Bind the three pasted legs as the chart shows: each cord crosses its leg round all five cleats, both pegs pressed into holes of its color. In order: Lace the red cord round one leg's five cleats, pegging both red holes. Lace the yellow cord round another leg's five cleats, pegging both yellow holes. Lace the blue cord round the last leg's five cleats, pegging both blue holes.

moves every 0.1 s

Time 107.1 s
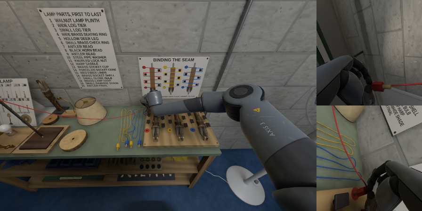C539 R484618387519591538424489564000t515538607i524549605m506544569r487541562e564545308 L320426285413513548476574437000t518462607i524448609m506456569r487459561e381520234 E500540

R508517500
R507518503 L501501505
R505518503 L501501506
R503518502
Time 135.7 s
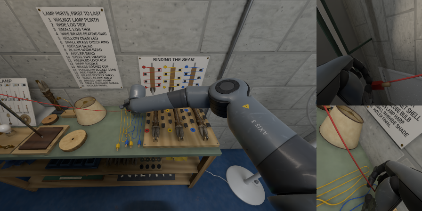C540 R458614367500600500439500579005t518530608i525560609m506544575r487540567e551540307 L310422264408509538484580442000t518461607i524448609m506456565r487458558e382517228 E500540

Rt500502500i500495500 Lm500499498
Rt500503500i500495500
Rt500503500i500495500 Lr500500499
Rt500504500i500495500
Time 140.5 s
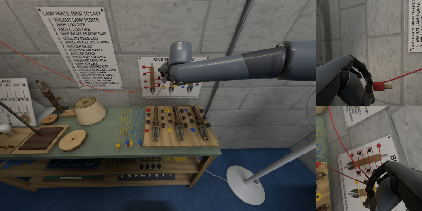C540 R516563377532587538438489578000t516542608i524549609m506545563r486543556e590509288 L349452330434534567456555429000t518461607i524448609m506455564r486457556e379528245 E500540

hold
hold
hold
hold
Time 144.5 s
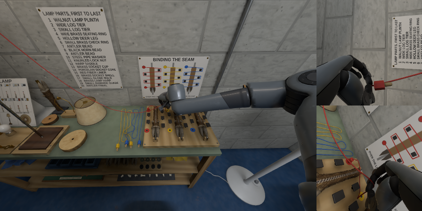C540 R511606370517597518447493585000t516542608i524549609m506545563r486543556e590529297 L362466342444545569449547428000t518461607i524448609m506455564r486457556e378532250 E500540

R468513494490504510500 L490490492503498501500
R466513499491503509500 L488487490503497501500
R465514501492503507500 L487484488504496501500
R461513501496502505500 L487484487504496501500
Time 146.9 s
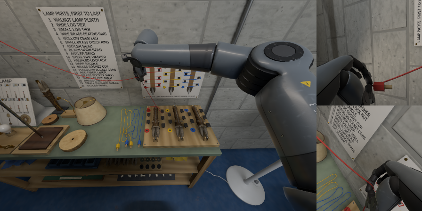C540 R476564378500600500457500590000t515542607i524549609m506545563r486543556e561518302 L345448325431531566458557429000t518461607i524448609m506455564r486457556e379526244 E500540

hold
hold
hold
hold
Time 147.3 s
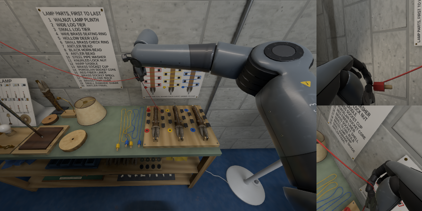C540 R476564378500600500457500590000t515542607i524549609m506545563r486543556e561518302 L345448325431531566458557429000t518461607i524448609m506455564r486457556e379526244 E500540

hold
hold
R500501500 L503502502
R500511501 L513513514497503499500
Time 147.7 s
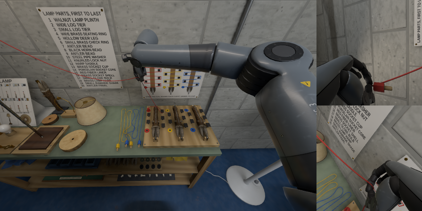C540 R476564378500600500457500590000t515542607i524549609m506545563r486543556e561518302 L346449326431531566458557429000t518461607i524448609m506455564r486457556e379527244 E500540

R501523503 L523525527493507498500
R501535504500499500500 L529531532491508498500
R501543502e503515505 L531533531491508498500
R499541495500499501500e503512504 L531533528491509497500
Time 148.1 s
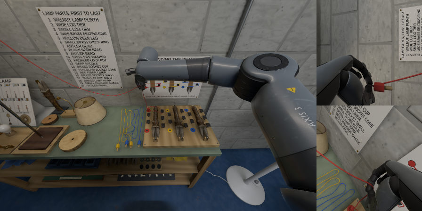C540 R476578379500600500456500590000t515542607i524549609m506545563r486543556e561523304 L357460337439540568452550428000t518461607i524448609m506455564r486457556e378531248 E500540

R497535488500499501500t503507497e506509502 L529532524491509497500
R496531482500499500500 L523527516493507498500
R497529478500499500500 L518522512494505499500
R498528477500499500500 L516518510495504499500
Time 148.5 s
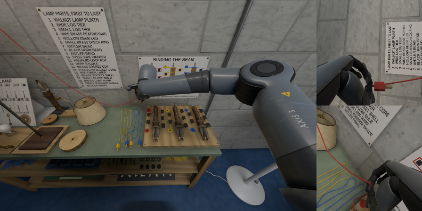C540 R475593370500600500454500589000t515542607i524549609m506545563r486543556e564527305 L369474347448550569445543428000t518461607i524448609m506455564r486457556e378534251 E500540

R501528478500499500500 L516518509495504498500
R505528480500499500500 L516518509495504498500
R510528482500499500500 L515517508496504499500
R517527485500499500500e518508498 L513515507496504499500
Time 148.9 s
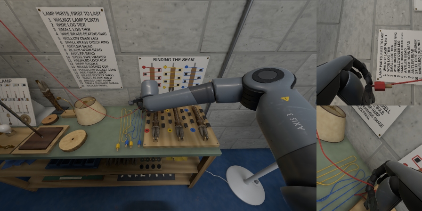C540 R477606362500600500453500588000t515542607i524549609m506545563r486543556e569532305 L375482350453555569442539429000t518461607i524448609m506455564r486457556e378537253 E500540

R524526489e520508497 L512512506496503499500
R529520494500499500500e523506495 L511511505497502499500
R533516497 L512513505497503499500
R535510500 L514517505496504499500
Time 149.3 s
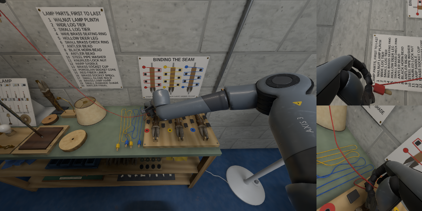C540 R490614359500600500452500588000t515542607i524549609m506545563r486543556e580534303 L380487353457560568439537429000t518461607i524448609m506455564r486457556e378538254 E500540

R536506502499499500500 L516519506495504499500
R539503503 L516520505494504499500
R543502504500499500500e529495484 L515519504495504498500
R546497505500498500500e527489482 L512514503496503499500
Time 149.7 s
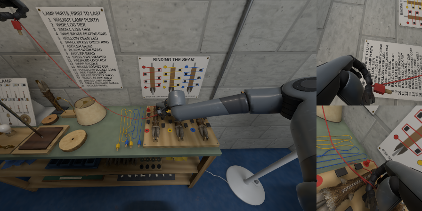C540 R508615361499600500450499587000t515542607i524549609m506545563r486543556e592534297 L387496355462565566436533430000t518461607i524448609m506455564r486457556e378541255 E500540

R543490505 L506507501
R527474507500499500500 L498498499500499500500
R509459508 L492491498502498500500
R497450510499498499500e494471494 L487485496504497500500
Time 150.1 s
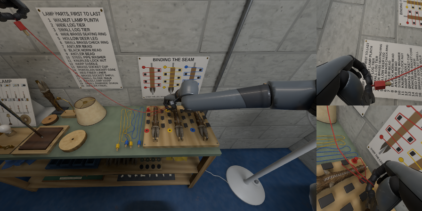C540 R518605364499600501449499586000t515542607i524549609m506545563r486543556e599527290 L387495355461565565437532430000t518461607i524448609m506455564r486457556e378541255 E500540

R492448509e490472496 L485483495505497501500
R490448508500499500500e490477497 L489486495504498501500
R491449509500499500500 L493491497502498501500
R491449509500498500500 L498496499
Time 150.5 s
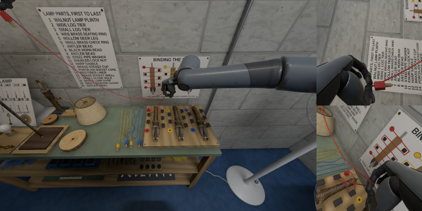C540 R514583368500600500447500585000t515542607i524549609m506545563r486543556e595517289 L382489353458561567439536429000t518461607i524448609m506455564r486457556e378539255 E500540

R492450509 L501499501
R494459507 L502501501
R495471504499499500500e491490500
R497485502 L501501500
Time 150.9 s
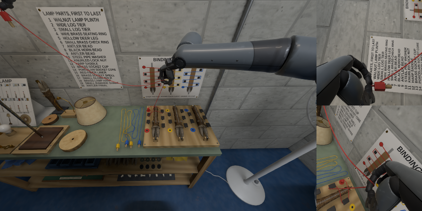C540 R511564372499600500446500584000t515542607i524549609m506545563r486543556e591512289 L382489354458561567439535429000t518461607i524448609m506455564r486457556e378539254 E500540

hold
hold
R501500500
hold
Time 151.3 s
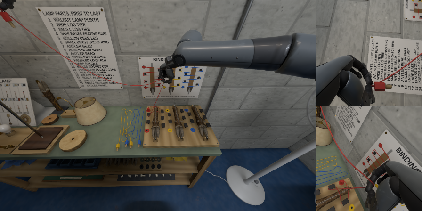C540 R511564372499600500446500584000t515542607i524549609m506545563r486543556e591511289 L382490354458561567439535429000t518461607i524448609m506455564r486457556e378539254 E500540

R500500500
hold
hold
hold
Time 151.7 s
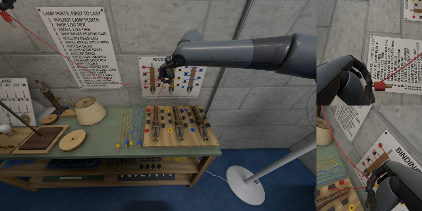C540 R511564372499600500446500584000t515542607i524549609m506545563r486543556e591511289 L382490354458561567439535429000t518461607i524448609m506455564r486457556e378539254 E500540

hold
hold
hold
hold
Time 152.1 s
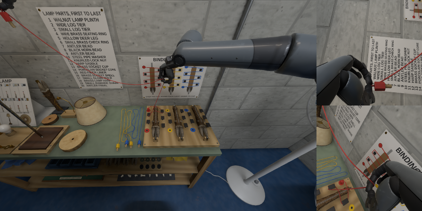C540 R511564372499600500446500584000t515542607i524549609m506545563r486543556e591511289 L382490354458561567439535429000t518461607i524448609m506455564r486457556e378539254 E500540

R500510500 L513516503496504499500
R499522500 L526531507492507498500
R499536501500499500500 L528535509491507498500e500507503
R500543501 L525531507492506498500
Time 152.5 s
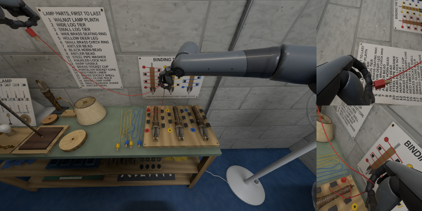C540 R511575372500600499445500584000t515542607i524549609m506545563r486543556e591514290 L392502356465569564434530431000t518461607i524448609m506455564r486457556e378542255 E500540

R502542497501499500500 L520524503493504498500
R503536493501499500500e505510502 L516519500495504498500
R504531487e507507499 L513515500496504499500
R504528481500499500500e510508497 L512515500496503499500
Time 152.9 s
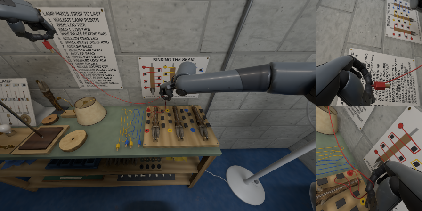C540 R512591368500600500444500583000t515542607i524549609m506545563r486543556e593519292 L399510357470574560430526433000t518461607i524448609m506455564r486457556e378545256 E500540

R503527479e511508496 L511514500496502499500
R503527478500499500500e511509496 L510512500496502499500
R500526479e509510498 L508509500497502499500
R498527479500499500500e508512499 L506506499498502499500
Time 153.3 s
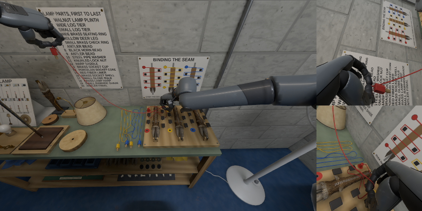C540 R513601359500600500443500582000t515542607i524549609m506545563r486543556e598523290 L403515357472577557429524434000t518461607i524448608m506455564r486457556e378546257 E500540

R492526481 L502501499500501500500
R486525484500499500500 L497496500
R478522489 L491490500503498501500
R473518493500499500500 L487485500504497501500
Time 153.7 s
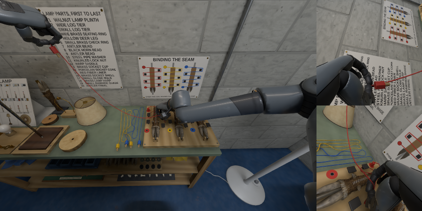C540 R505612352500600500442500581000t515542607i524549609m506545563r486543556e596530293 L401513357471576559429525434000t518461607i524448608m506455564r486457556e378546256 E500540

R469512497 L485483500504496501500
R465506499500499500500e475507516 L486482499505496501500
R461503501500499500500e470503516 L489485499504497501500
R457499502e465503516 L491489499503498501500
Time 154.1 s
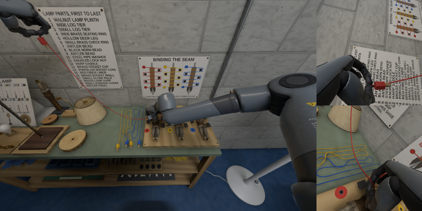C540 R490615352500600499440501580000t515542607i524549609m506545563r486543556e585533300 L395506357467572562432528432000t518461607i524448608m506455564r486457556e378544256 E500540

R456493503501499501500e466501513 L492491499503498501500
R461484504501498500500 L493491499
R477470506 L491487498503498501500
R491457507500499501500 L488483497505497501500
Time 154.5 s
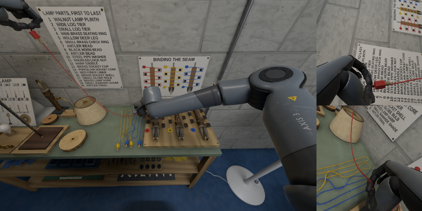C540 R476606354500600500439500579000t515542607i524549609m506545563r486543556e573531304 L391501356465569564434530431000t518461607i524448609m506455564r486457556e379542255 E500540

R500451507500499501500 L487481496505496501500
R502450507500498500500e501473492 L488482496504496501500
R502450508e500474491 L491489497503498501500
R501451508500499500500e501478491 L495495499
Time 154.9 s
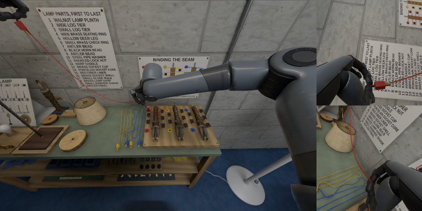C540 R477584358500600500437500578000t515542607i524549609m506545563r486543556e574520301 L386495355461565566436533430000t518461607i524448609m506455564r486457556e378540255 E500540

R501451508500499500500e499482493 L499500500
R501452508500498500500e497485494 L502501500
R501461506e497489495 L503503500
R501472504e497492497 L502502500499500500500
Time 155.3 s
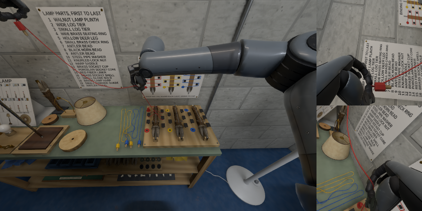C540 R477566361499600500436499577000t515542607i524549609m506545563r486543556e573513298 L387495355461565566436533430000t518461607i524448609m506455564r486457556e378541255 E500540

R500485502
L500500500
hold
hold
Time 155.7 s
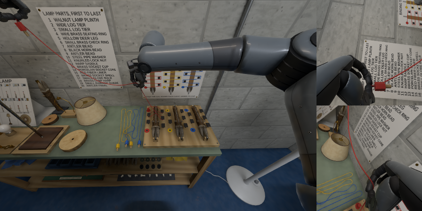C540 R477564361500600500436499577000t515542607i524549609m506545563r486543556e573512297 L387496355461565565436532430000t518461607i524448609m506455564r486457556e378541255 E500540

hold
hold
hold
hold
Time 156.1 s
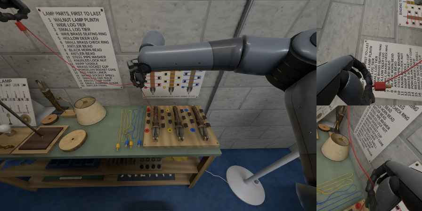C540 R477564361500600500436499577000t515542607i524549609m506545563r486543556e573512297 L387496355461565565436532430000t518461607i524448609m506455564r486457556e378541255 E500540

hold
hold
hold
hold
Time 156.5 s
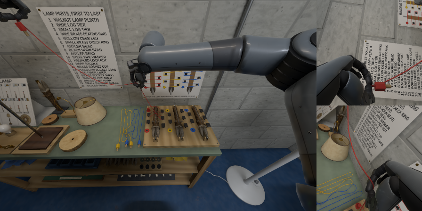C540 R477564361500600500436499577000t515542607i524549609m506545563r486543556e573512297 L387496355461565565436532430000t518461607i524448609m506455564r486457556e378541255 E500540

hold
R501510501 L513516503496503499500
R501523502500499500500 L526532505492506498500
R502537503 L533539506490508497500
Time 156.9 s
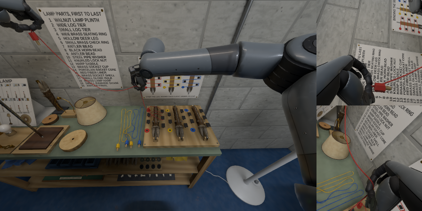C540 R477570362500600500435499576000t515542607i524549609m506545563r486543556e573514299 L394505357466571562433528431000t518461607i524448608m506455564r486457556e378543256 E500540

R501545503500499500500e500515507 L532538504490508497500
R499544498500499500500e499514506 L529535501490507498500
R498538493500499500500e500513505 L525531498491506498500
R497532486500499500500 L521525497493505498500
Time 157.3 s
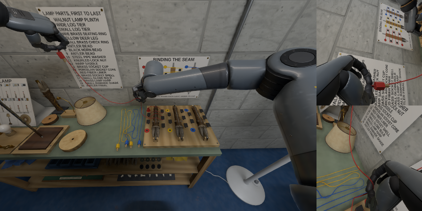C540 R477588360500600500434500575000t515542607i524549609m506545563r486543556e573521301 L407519357475580555427522435000t518461607i524448608m506455564r486457556e379547257 E500540

R497529481500499500500 L516520497495504498500
R497528479 L515518497495504498500
R499528478500499500500 L516519496494504499500
R502527478 L517519496494504499500
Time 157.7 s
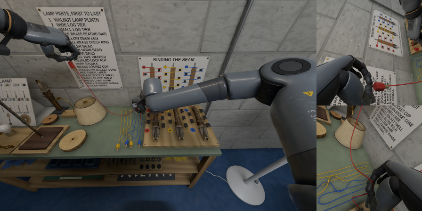C540 R476600350500600500433500574000t515542607i524549609m506545563r486543556e575525302 L414528355479584550424518438000t518461607i524448608m506455564r486457556e379550258 E500540

R506527479500499500500 L517519495494504498500
R514524482 L515518495495504499500
R523521485500499500500e520509495 L513516495495503499500
R530515490e526504491 L514515495495503499500
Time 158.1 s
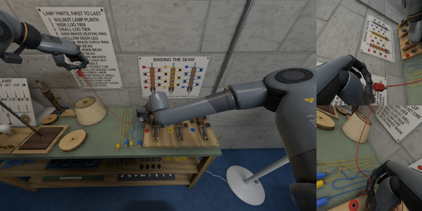C540 R483610343500600500432500574000t515542607i524549609m506545563r486543556e581531301 L420536353483588544421515441000t518461607i524448608m506455564r486457556e379553258 E500540

R534511495500499500500e529502488 L515515494495504499500
R535506499500499500500e528499486 L515517493495504499500
R536504501499499500500e525497485 L516519492494504499500
R538502504499499500500e525495483 L515519491494504499500
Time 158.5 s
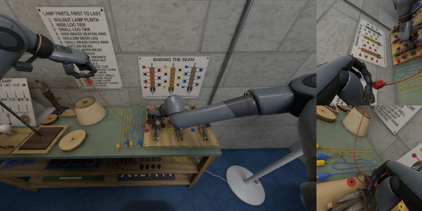C540 R499613343500600500431500573000t515542607i524549609m506545563r486543556e593531296 L427544350487592538418511444000t518461607i524448608m506455564r486457556e379555258 E500540

R541501506500499500500e525494481 L514517490494504498500
R543497507500499500500 L511513492495503499500
R542492507499498500500 L507507496
R530477508
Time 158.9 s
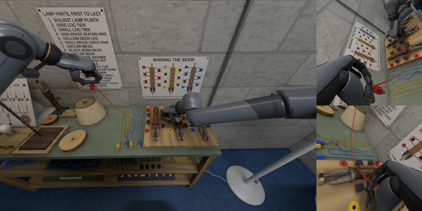C540 R516610346499600500430500571000t515542607i524549609m506545563r486543556e604527286 L431549347489594533416509447000t518461607i524448608m506455564r486457556e379557258 E500540

R515462508500499500500 L499500500
R501454508500499499500e496472490 L498499500
R493451509500498499500e491474494 L499500500
R491449509e490478496 L503504498499501499500
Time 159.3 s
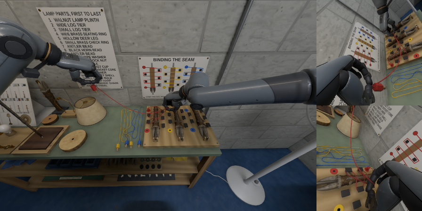C540 R517590350499600501428499570000t515542607i524549609m506545563r486543556e604516281 L431549347489594533416509447000t518461607i524448608m506455564r486457556e379557258 E500540

R492449509499499500500 L508508495497502499500
R492449508499499500500 L510511493496502499500
R492452507 L510511492496502500500
R494460506500499500500 L508509494497502500500
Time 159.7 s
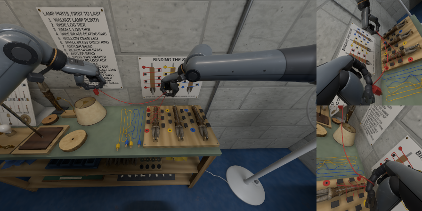C540 R514572354499600500428499569000t515542607i524549609m506545563r486543556e601510280 L435553344491595529414507449000t518461607i524448608m506455564r486457556e379558258 E500540

R495472505e493491500 L505505497498502499500
R497485503500499500500 L503502499
hold
hold
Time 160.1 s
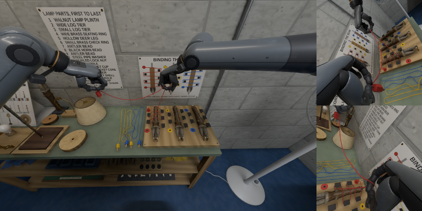C540 R513564355499600500427499568000t515542607i524549609m506545563r486543556e599508280 L436554344492596527414507450000t518461607i524448608m506455564r486457556e379559258 E500540

hold
hold
L499500499
hold
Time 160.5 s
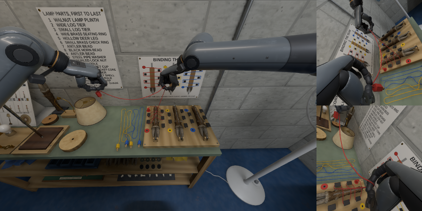C540 R513564355499600500427499568000t515542607i524549609m506545563r486543556e599508280 L436554343492596527414507450000t518461607i524448608m506455564r486457556e379559258 E500540

hold
hold
hold
hold
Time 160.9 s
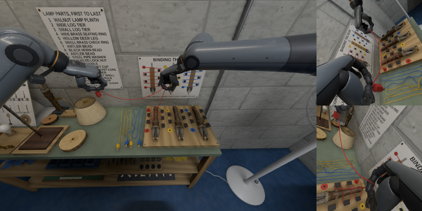C540 R513564355499600500427499568000t515542607i524549609m506545563r486543556e599508280 L436554343492596527414507450000t518461607i524448608m506455564r486457556e379559258 E500540

hold
hold
R500510500 L505505496499501500500
R499522501 L510510492497502500500
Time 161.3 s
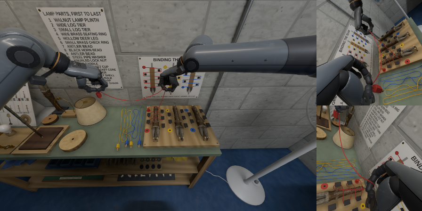C540 R513567355499600500427500568000t515542607i524549609m506545563r486543556e599508280 L437556342492596526413507451000t518461607i524448608m506455564r486457556e379559258 E500540

R499536501500499500500 L512513491495503500500
R499544501 L511513491495503499500
R501543498500499500500e499510507 L511513490496503499500
R502537494e501507504 L512514490495504499500
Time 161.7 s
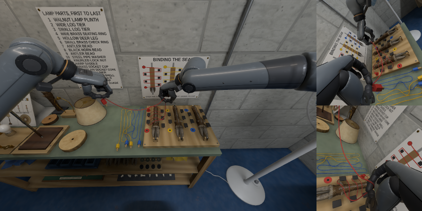C540 R512582355500600500426500567000t515542607i524549609m506545563r486543556e599513283 L442561338494598521411504454000t518461607i524448608m506455564r486457556e379561257 E500540

R504532489500499500500e505508501 L512513490495504499500
R505530484500499500500e507508498 L512512490496503499500
R504527480501499500500 L510511491496502499500
R503526478 L509509493496502499500
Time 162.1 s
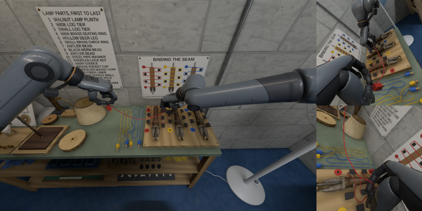C540 R514597347500600500425499566000t515542607i524549609m506545563r486543556e602516283 L447566334497599514409503458000t518461607i524448608m506455564r486457556e380563258 E500540

R501526478500499500500 L506507495497502500500
R499527479 L503505497
R492525480500499500500 L500500499
R485522482500499500500 L497496502501499500500
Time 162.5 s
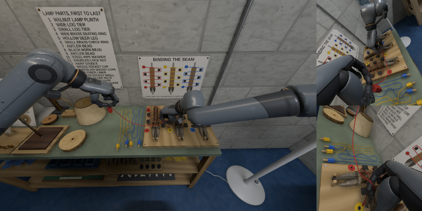C540 R512608338500600500424500565000t515542607i524549609m506545563r486543556e605522284 L448568333497599512409502460000t518461607i524448608m506455564r486457556e380564258 E500540

R477517487500499500500 L492491506503498500500
R471513492500499500500 L488487509505497500500
R467508496 L486485511505496501500
R465504500500499500500 L486485512505496501500
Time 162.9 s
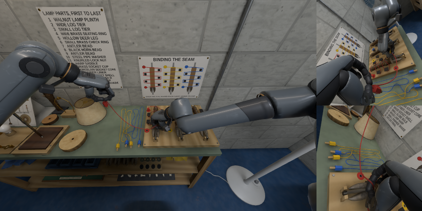C540 R501612335500600500423500564000t515542607i524549609m506545563r486543556e599528291 L444563337495598517410504456000t518461607i524448608m506455564r486457556e380562258 E500540

R461500502e470503521 L488486510505497501500
R458498503500499500500e467501520 L490488508504498501500
R457493503501498501500e466499517 L492491507504498501500
R461486503 L493492506503498501500
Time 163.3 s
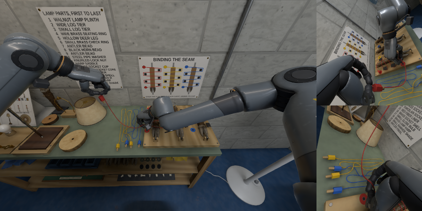C540 R481611336500600500421500562000t515542607i524549609m506545563r486543556e585529300 L439558341493597524412505453000t518461607i524448608m506455564r486457556e380560258 E500540

R476471501500499500500 L493491506503498500500
R492458498500499500500 L493490506504498500500
R502451497 L495493504503498501500
R505450496500498501500e507469484 L499496501
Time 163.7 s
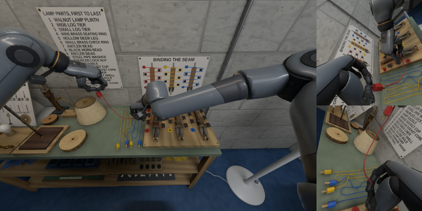C540 R478593336500600500421500561000t515542607i524549609m506545563r486543556e581520298 L436554343492596528414507450000t518461607i524448608m506455564r486457556e379559258 E500540

R505451496 L502501499500500500500
R505453497500498500500 L503504498499501499500
R503461497 L503504497
R502472498 L502503497499501500500
